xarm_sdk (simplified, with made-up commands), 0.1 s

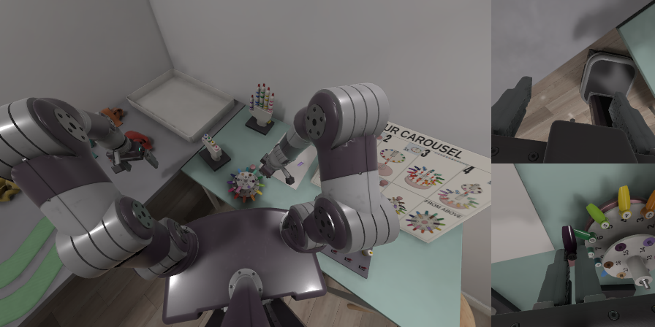R 328 -140 98, 22 16 -96, -67 74 -3, 11. L 379 352 183, 1 0 -100, 0 -100 0, 94. Base. Camera 7 -9 746, 50 -7 -86, -14 -99 0
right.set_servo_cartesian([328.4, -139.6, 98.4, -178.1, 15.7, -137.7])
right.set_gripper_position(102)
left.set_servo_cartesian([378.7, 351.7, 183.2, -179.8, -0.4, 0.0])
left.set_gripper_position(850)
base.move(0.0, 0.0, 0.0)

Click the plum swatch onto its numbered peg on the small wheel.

right.set_servo_cartesian([314.9, -98.4, 103.8, -178.1, 15.7, -114.7])
right.set_gripper_position(2)
left.set_servo_cartesian([378.7, 351.7, 182.9, -179.8, -0.4, 0.0])
